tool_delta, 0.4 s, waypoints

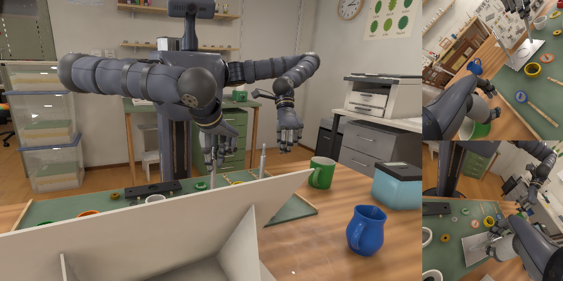R 11 238 548, 1 100 0, 45 0 89, 17, tips 15 31 125, 24 63 125, 6 63 126, -10 40 66, -22 39 59. L 247 269 767, 0 100 0, -4 0 100, 27, tips 15 -26 124, 23 -68 125, 7 -68 125, -10 -40 66, -21 -39 60. Base. Camera 411, 1 31 95, 100 -2 0

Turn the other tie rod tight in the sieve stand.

R500501501500501406499t500500500m500500500r500500499l500500500 L500500500500500500501t500500500i500499500m500500500r500500500l499500500 B500500500
